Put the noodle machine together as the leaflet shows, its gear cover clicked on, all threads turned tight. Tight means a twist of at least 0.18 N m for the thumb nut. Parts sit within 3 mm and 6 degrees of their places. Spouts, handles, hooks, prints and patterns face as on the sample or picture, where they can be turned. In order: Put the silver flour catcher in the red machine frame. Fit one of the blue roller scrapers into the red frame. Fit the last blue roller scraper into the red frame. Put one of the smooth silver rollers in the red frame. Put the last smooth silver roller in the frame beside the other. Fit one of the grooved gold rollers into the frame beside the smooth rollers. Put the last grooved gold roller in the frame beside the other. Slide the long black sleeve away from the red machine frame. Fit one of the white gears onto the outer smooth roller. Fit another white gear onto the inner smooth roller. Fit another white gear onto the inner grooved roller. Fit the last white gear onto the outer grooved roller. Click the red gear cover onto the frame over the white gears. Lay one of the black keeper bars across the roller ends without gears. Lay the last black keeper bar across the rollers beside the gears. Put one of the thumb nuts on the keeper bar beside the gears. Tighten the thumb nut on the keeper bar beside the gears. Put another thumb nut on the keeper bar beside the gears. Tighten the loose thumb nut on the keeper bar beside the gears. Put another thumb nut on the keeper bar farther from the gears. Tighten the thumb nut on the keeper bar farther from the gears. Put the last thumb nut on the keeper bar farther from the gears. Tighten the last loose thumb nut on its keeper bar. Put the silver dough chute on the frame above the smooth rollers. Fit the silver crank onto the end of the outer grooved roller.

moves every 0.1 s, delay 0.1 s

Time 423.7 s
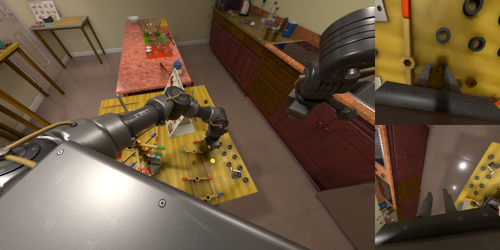C554 R603585327542586527440550437026e612493274 L541686342500600500522500403027e491582337 E522554

hold
hold
L499493500
L499482500500499500500
L498468502501494499500
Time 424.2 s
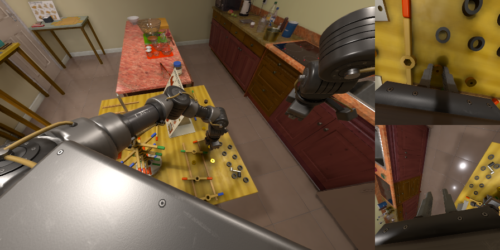C554 R603585327542586527440550437026e612493274 L540684342500600501523500403024e490580338 E522554

L494457505502485497500
L489450509502478496500
L484446513502474495500e466469524
L481446516502474495500
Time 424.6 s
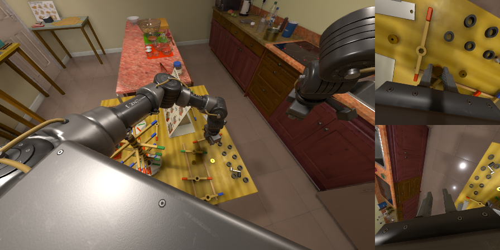C554 R603585327542586527440550437026e612493274 L537666345505600504546502411024e479570347 E522554

L479447517502473494500
L479449517501473494500e464466516
L478449517501473494500e466462513
L478448517501474493500e464459511
